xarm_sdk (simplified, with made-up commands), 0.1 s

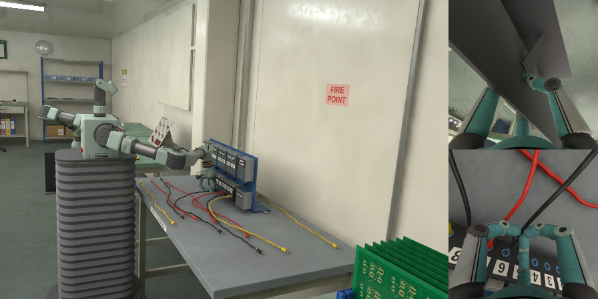R 583 -260 41, 16 -1 -99, 2 100 0, 3, tips 0 -13 133, 7 5 132, -5 5 131. L -64 678 51, -2 25 -97, 3 -97 -25, 0, tips 0 7 146, 5 -6 146, -4 -6 145. Base. Camera -179 -2113 650, 40 90 -18, 91 -40 6
right.set_servo_cartesian([582.8, -259.5, 41.1, -179.9, 9.0, 178.6])
right.set_gripper_position(18)
right.move_thumb(0.0, -12.9, 132.8)
right.move_index(7.4, 5.2, 131.9)
right.move_middle(-4.8, 4.7, 131.2)
left.set_servo_cartesian([-64.2, 677.6, 51.2, -165.3, 0.4, 2.1])
left.set_gripper_position(0)
left.move_thumb(0.0, 6.8, 146.5)
left.move_index(4.7, -6.1, 146.3)
left.move_middle(-4.3, -6.3, 145.2)
base.move(0.0, 0.0, 0.0)

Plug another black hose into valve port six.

right.set_servo_cartesian([582.6, -259.5, 41.0, -179.9, 9.1, 178.6])
right.set_gripper_position(0)
right.move_thumb(0.0, -8.8, 129.6)
right.move_index(3.3, 2.2, 128.7)
right.move_middle(-2.7, 1.6, 129.1)
left.set_servo_cartesian([-64.0, 676.8, 54.8, -165.1, 0.5, 2.1])
left.set_gripper_position(343)
left.move_thumb(0.0, -30.7, 114.1)
left.move_index(-35.4, 20.8, 97.1)
left.move_middle(33.6, 19.7, 99.0)
